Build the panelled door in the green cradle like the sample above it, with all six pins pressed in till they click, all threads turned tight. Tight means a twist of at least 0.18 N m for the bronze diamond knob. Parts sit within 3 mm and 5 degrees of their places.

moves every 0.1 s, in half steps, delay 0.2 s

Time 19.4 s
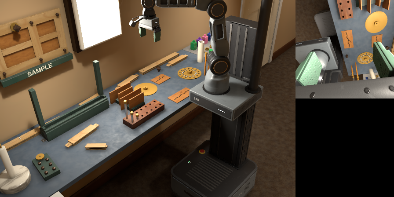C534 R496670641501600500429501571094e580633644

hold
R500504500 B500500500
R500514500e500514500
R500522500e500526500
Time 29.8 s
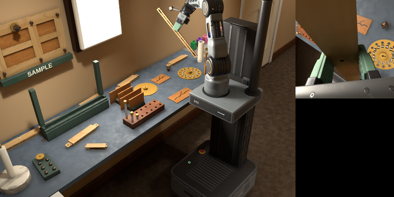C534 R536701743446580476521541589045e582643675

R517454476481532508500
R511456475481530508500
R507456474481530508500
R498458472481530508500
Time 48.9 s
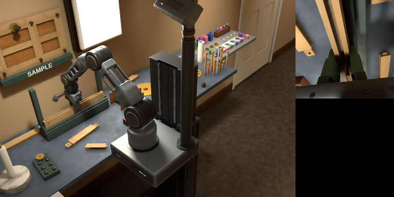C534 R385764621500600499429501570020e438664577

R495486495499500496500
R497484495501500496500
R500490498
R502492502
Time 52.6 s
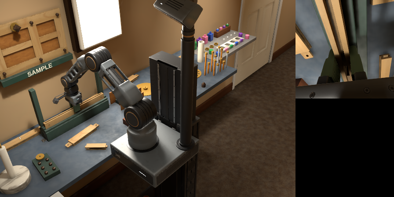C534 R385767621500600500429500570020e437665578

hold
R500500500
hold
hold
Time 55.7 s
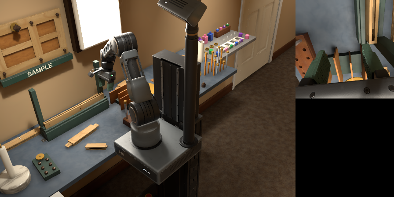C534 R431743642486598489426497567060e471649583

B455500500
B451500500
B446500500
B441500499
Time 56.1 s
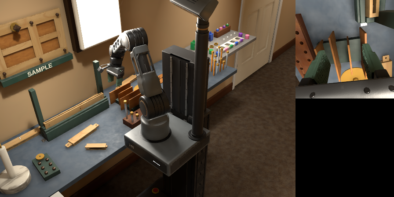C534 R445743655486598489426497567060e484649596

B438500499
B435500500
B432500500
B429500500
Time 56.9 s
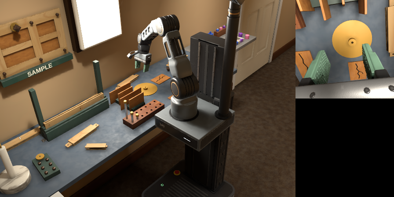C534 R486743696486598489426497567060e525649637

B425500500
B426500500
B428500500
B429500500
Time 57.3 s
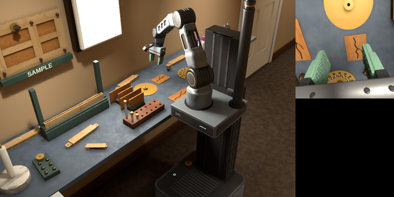C534 R505743716486598489426497567060e542649654

B433500499
B435500499
B439500500
B441500500
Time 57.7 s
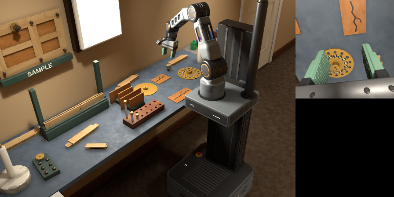C534 R529743739486598489426497567060e568649680

B446500500
B451500500
B457500500
B462500500
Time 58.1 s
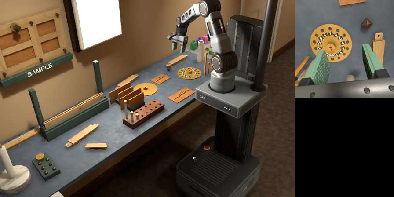C534 R544743754486598489426497567060e581649693

B468500500
B473500500
B479500500
B485500500
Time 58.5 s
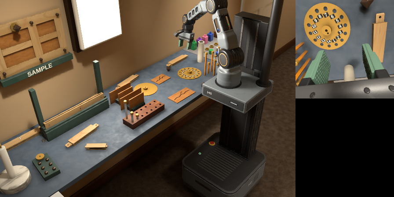C534 R555743765486598489426497567060e593649705

B492500500
hold
hold
hold
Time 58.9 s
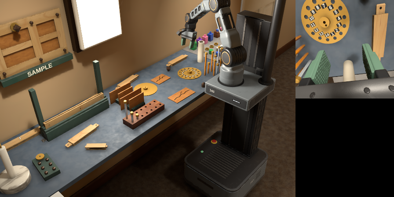C534 R559743768486598489426497567060e598649710

hold
R507504513
R510510528
R508522554496500501500
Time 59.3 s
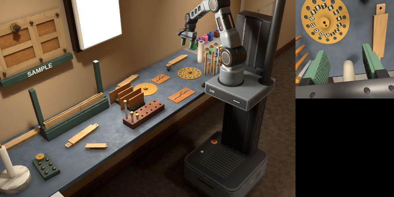C534 R559744769486598489426497567060e598650710

R499534572492502502500
R491544582488504503500
R490548584489504505500
R492550584489502506500
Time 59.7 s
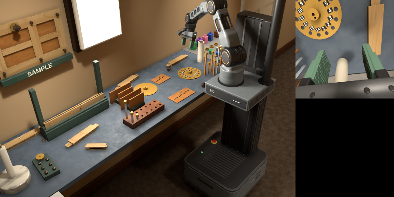C534 R559750783485597483427500568060e595660723

R496550585490502508500
R501550582492504510500
R508550572494504510500
R507544550497502507500
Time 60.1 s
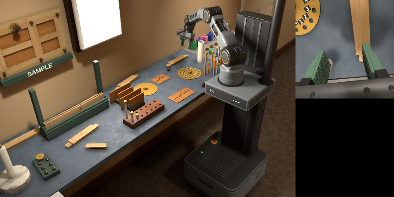C534 R558761801479595476428502570060e594681739

R504534526
R500518508500500502500
hold
hold
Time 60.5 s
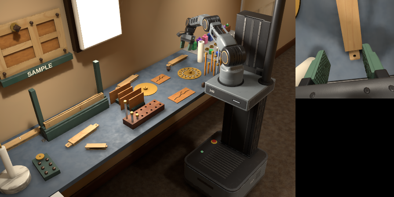C534 R559768808476594475429501570060e595694744

hold
R479520490500502500500
R459542482
R450554476
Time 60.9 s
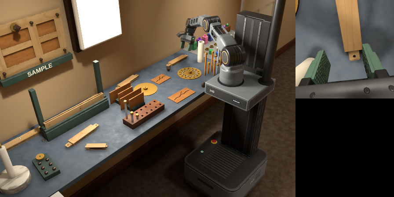C534 R559769808476594475429500570060e595694744

R454550477
R469542482
R483534489
R492530492
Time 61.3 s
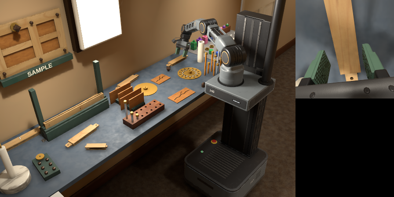C534 R549780803476594475429501571060e589699743

R492528492
R495516495
R498506498
hold
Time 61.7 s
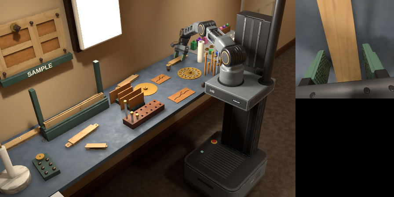C534 R547786801476594475429501571060e588701743

R500500500500500500460
R500500500500500500460
R500500500500500500460
R500500500500500500460
R500500500500500500460
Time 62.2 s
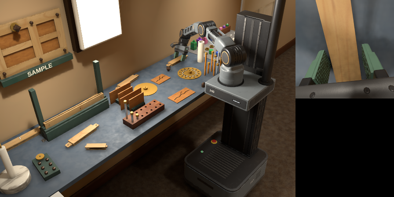C534 R547786801476594475429501571049e588701744

R500500500500500500490
R500500500500500500490
R500500500500500500490
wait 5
R502484500
R502468500
R500448500
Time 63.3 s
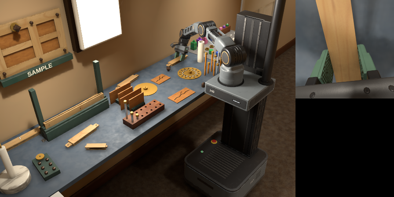C534 R547786801476594475429501571044e588701744

R498436498
R497418495
R495402489
R494396481502500502500
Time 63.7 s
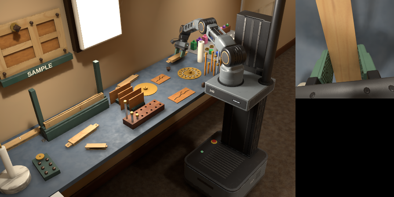C534 R547774801476594475429500571044e588691741

R491398477508498500500
R491410475519494502500
R488418474528490504500
R488428474532488505500
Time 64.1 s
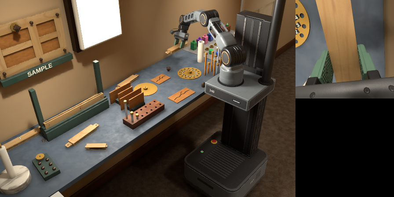C534 R545753798475595479429497570044e590674733

R489434476534488505500
R486438474534488505500
R488440472533488503500
R488444472533488503500
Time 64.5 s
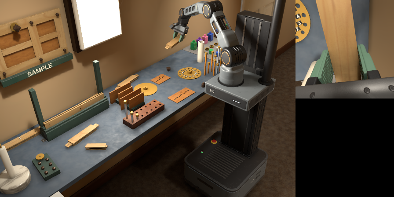C534 R543738792473596500423478561044e592658719

R488446472535488501500
R487448470535488501500
R487452470531488499500
R491464477522490499500
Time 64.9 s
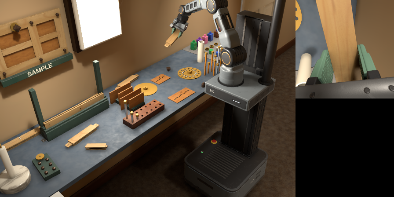C534 R540726786471593522419463546044e596648705

R493476485516494500500
hold
R500496498
hold
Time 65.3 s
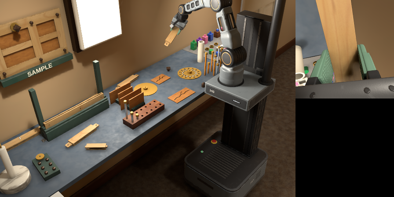C534 R538719782469588535417457534044e598644699

hold
hold
B504500500
B512500500
B521500500
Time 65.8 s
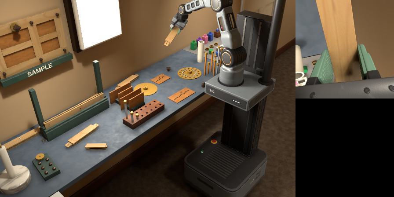C534 R538719782469588535417457534044e598644698

B529500500
B537500500
B544500500
B551500500
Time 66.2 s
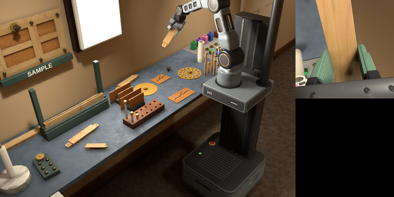C534 R533719776469588535417457535044e592644693

B556500500
B562500500
B566500499
B568500499
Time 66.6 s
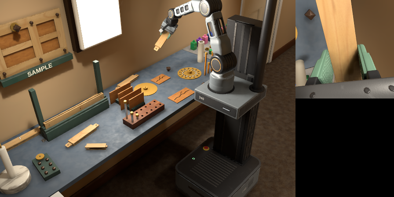C534 R516719759469588535417457535044e573644674

B572500499
B573500500
B571500500
B570500500
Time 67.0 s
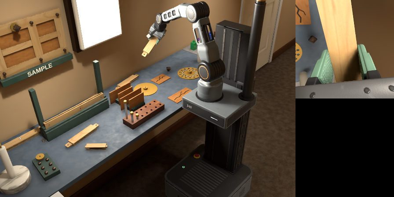C534 R494719738469588535417457535044e551644652

B568500500
B566500500
B561500500
B555500500
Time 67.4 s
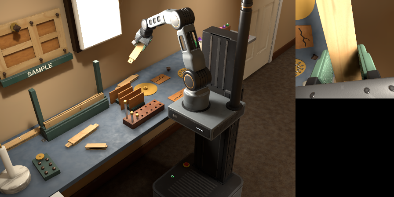C534 R473719717469588535417457535044e530644632

B550500500
B543500500
B536500500
B528500499
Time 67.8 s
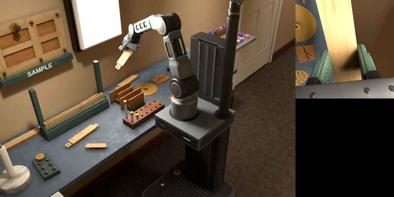C534 R458719703469588535417457535044e518644620

B520500499
B511500500
hold
hold
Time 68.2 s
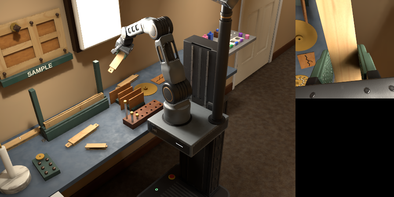C534 R449719693469588535417457535044e508644610

hold
hold
R496490493505498497500
R493482487511496494500
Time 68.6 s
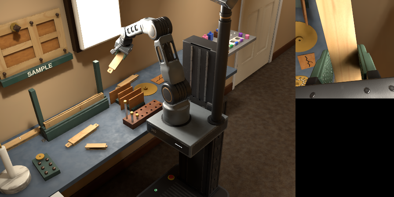C534 R449719693469588535417457535044e508644610

R486474481520492489500
R479472480528488486500
R473474479531486483500
R471480480531486483500
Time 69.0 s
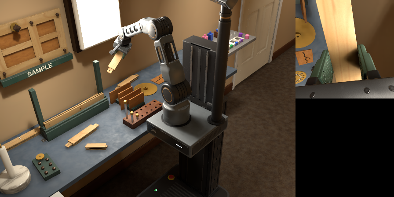C534 R447716691472587541414458529044e509643607

R476492476529484483500
R486502472531482481500
R497508468531480483500
R504512464529480483500
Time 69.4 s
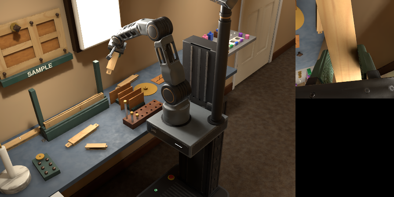C534 R442712686477578559406467507044e509641600

R506512464527480484500
R502510463527478484500
R497510460527476484500
R495510458526474486500
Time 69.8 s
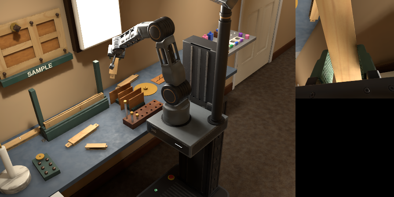C534 R442715678476566571403479487044e511639595

R490510455526472488500
R483510452524472489500
R477510450523470493500
R470510449520466498500
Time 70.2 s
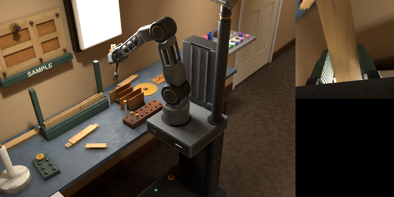C534 R441717669468555577406494465044e513639592

R464512446518464500500
R457514444517466504500
R444516443514466509500
R435516447511468514500
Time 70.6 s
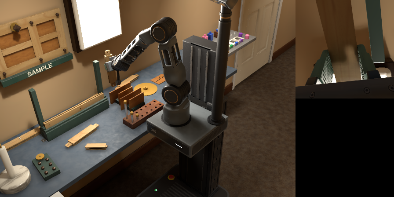C534 R434719658450544575418502443044e512639591

R441518466506478511500
R457518489
R477510499500498502500
R492502500
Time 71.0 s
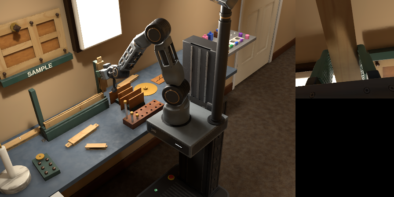C534 R422723649434535566429500429044e504641593

hold
hold
R485508518500500498500
R473514528
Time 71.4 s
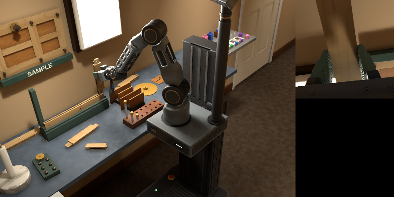C534 R420724649433534566430500429044e502642594

R478516523
R493512508
R502512500
R500516500
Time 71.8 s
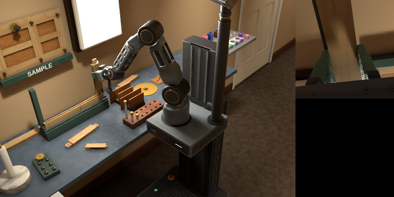C534 R416727653434535566430500429044e498644597

R500518500
R502516500
R500512500
R500504500
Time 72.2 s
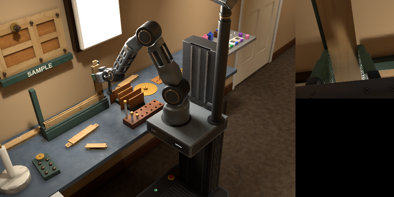C534 R416729653433535566430500429044e496645598

hold
hold
R500508500
R500518500
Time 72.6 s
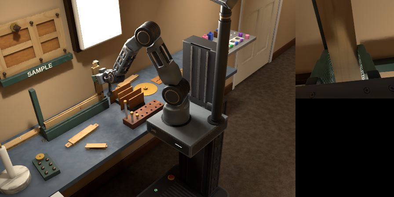C534 R416731653434535566430500429044e495645598

R500522500
R500520500
R500512500
hold
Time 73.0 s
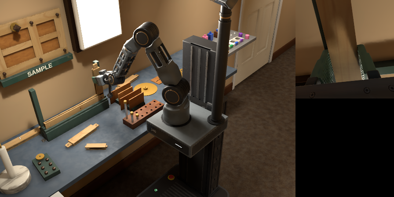C534 R416734653434535566430500429044e493647599

R500500500
hold
R500500500500500500511
hold
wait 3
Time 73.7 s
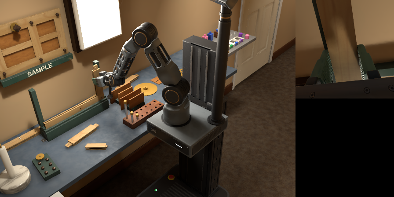C534 R416736653434535566430500429044e491647600

hold
hold
hold
hold
